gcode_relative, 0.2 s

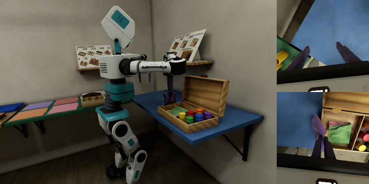R 350 -278 968, -1 0 -100, -22 -98 0, 10. L 446 219 977, 0 0 -100, 60 -80 0, 100. Base. Camera -398 -1081 1234, 49 84 -23, 85 -51 -8

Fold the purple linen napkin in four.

T1 G91 G1 X-1.1 Y-7.6 Z-3.0 A0.0 B0.0 C0.0 S5.1
